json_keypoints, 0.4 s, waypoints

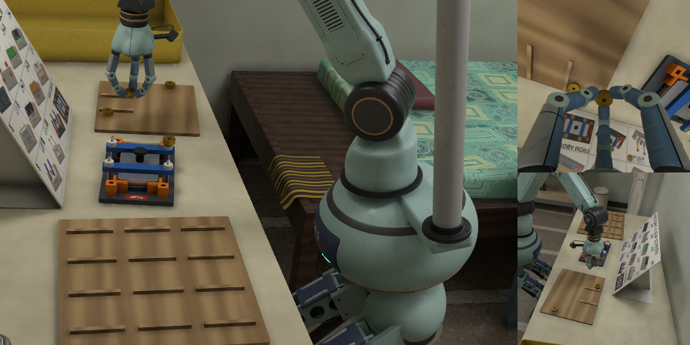R 410 -285 98, 0 -1 -100, 24 97 -1, 19, tips 0 -17 147, 15 9 146, -16 10 146. Base. Camera 607 1414 837, -25 -85 -47, -97 23 11
{"arm": {"points": [409.9, -284.1, 218.3, 405.1, -304.4, 98.5, 414.7, -266.2, 98.1], "thumb": [0.0, -16.7, 146.5], "index": [15.3, 8.6, 145.9], "middle": [-16.1, 9.7, 146.3]}, "base": [0.0, 0.0, 0.000]}

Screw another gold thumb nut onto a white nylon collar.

{"arm": {"points": [439.2, -191.4, 225.6, 445.2, -202.9, 105.7, 433.6, -180.8, 105.6], "thumb": [0.0, -7.2, 142.5], "index": [5.1, 3.0, 140.5], "middle": [-5.0, 1.9, 140.6]}, "base": [0.0, -0.1, 0.000]}
